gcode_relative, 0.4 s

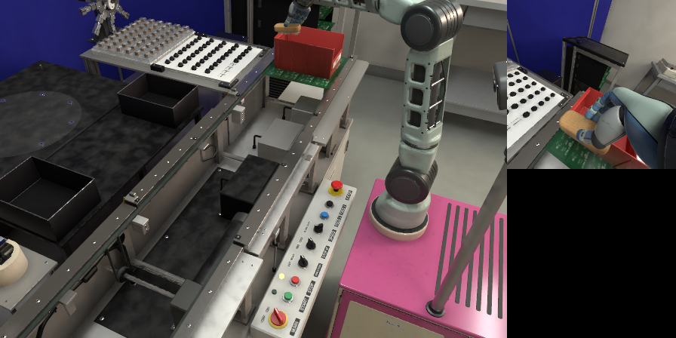R 801 -367 1107, 39 6 -92, 10 -99 -2, 22, tips 15 21 104, 17 53 105, 3 57 105, -10 56 102, -24 53 92. Camera 307 1012 1687, 31 -69 -66, -91 -42 1

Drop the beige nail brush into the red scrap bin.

G91 G1 X-22.6 Y-54.5 Z-6.1 A3.0 B2.1 C-1.1 S7.1
